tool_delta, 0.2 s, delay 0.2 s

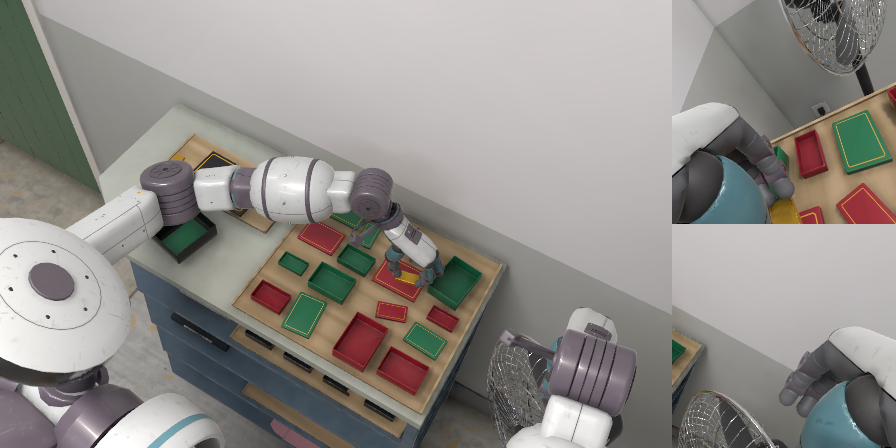R 372 950 419, 0 100 0, 61 0 79, 76, tips 22 10 153, 30 107 155, 6 106 155. L 206 1319 798, -1 100 0, -94 -1 35, 35, tips 22 -31 152, 30 -85 154, 6 -88 154. Base. Camera 2267, 2 81 58, 100 -3 0

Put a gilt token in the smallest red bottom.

R500500500500500500501t500500500i500500500m500500500 L525413501500499525486t501492498i500503499m500503500 B500500500
